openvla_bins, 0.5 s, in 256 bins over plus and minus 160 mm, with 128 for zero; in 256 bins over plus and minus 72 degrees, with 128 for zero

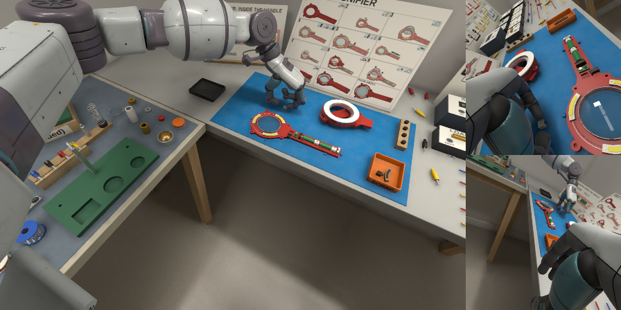R 519 172 410, -17 51 85, -62 -72 31, 38, tips 21 29 153, 30 87 155, 6 87 154. L 170 -169 735, 0 59 80, -94 -26 19, 11, tips 24 -36 133, 26 -80 136, 9 -54 93. Base. Camera 500, 0 -60 -80

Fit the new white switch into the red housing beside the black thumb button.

128 128 128 128 128 128 81 128 128 128 128 128 128 128 128 128 136 131 126 128 136 139 18 128 126 127 128 131 127 128 128 126 128 128 128
